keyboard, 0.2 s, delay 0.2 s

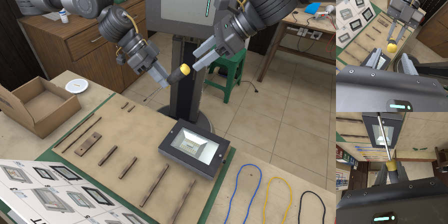R 3 392 490, 67 70 -27, 24 14 96, 27. L 91 307 480, -67 74 6, 10 1 99, 56. Base. Camera 651, 2 74 68, 100 -3 0

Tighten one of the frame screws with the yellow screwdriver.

R> x26 L> a20 f22 w2
